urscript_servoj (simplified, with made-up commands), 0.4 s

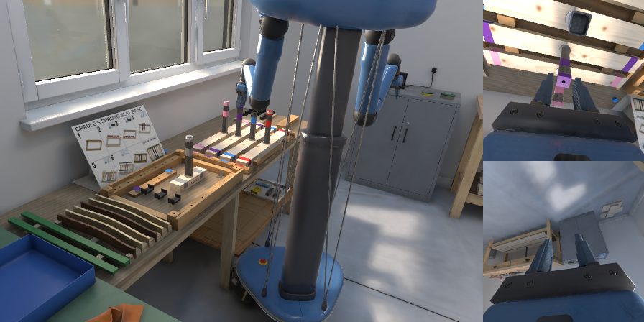R joints 40 1 140 0 -106 1, 386 -474 362, 44 -38 -81, 65 76 0, 44. L joints 7 15 101 -8 -110 51, 523 300 224, 8 14 -99, -88 48 0, 38. Torso joints 790. Base. Camera -1474 409 790, 91 -6 -41, -4 -100 7
right: servoj([0.6955, 0.0162, 2.4486, -0.0080, -1.8451, 0.0090])
right: rq_move(137)
left: servoj([0.1255, 0.2532, 1.7646, -0.1356, -1.9205, 0.8899])
left: rq_move(151)
set_torso([0.790])
set_base([0.000, 0.000, 0.0000])

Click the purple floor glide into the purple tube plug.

left: servoj([0.1367, 0.2656, 1.7948, -0.1354, -1.9563, 0.8609])
left: rq_move(124)
set_base([0.000, 0.000, 0.0001])
